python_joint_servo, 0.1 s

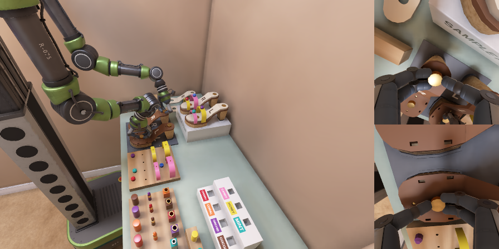R joints -24 -2 74 22 -105 34, 324 -71 837, 1 0 -100, 98 -19 1, 14, tips 0 -16 128, 12 15 129, -12 16 130. L joints -18 9 71 37 -62 109, 505 25 893, 0 2 -100, 25 -97 -1, 14, tips 0 16 127, 12 -16 130, -12 -14 129. Torso joints 835. Base. Camera 188 -795 1539, 39 66 -64, 88 -47 5
right.servo_j([-0.415, -0.035, 1.296, 0.382, -1.832, 0.594])
right.gripper.move(0.014)
right.move_thumb(0.000, -0.016, 0.128)
right.move_index(0.012, 0.015, 0.129)
right.move_middle(-0.012, 0.016, 0.130)
left.servo_j([-0.312, 0.157, 1.240, 0.647, -1.082, 1.908])
left.gripper.move(0.014)
left.move_thumb(0.000, 0.016, 0.127)
left.move_index(0.012, -0.016, 0.130)
left.move_middle(-0.012, -0.014, 0.129)
torso.move(0.835)
base.move(0.000, 0.000, 0.000)

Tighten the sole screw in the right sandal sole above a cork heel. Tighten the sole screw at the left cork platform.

right.servo_j([-0.326, -0.119, 1.380, 0.627, -1.582, 1.054])
right.gripper.move(0.000)
right.move_thumb(0.000, -0.004, 0.120)
right.move_index(0.012, 0.006, 0.125)
right.move_middle(-0.012, 0.006, 0.125)
left.servo_j([-0.284, 0.287, 1.060, 0.694, -1.460, 1.347])
left.gripper.move(0.000)
left.move_thumb(0.000, 0.004, 0.121)
left.move_index(0.012, -0.006, 0.125)
left.move_middle(-0.012, -0.007, 0.126)
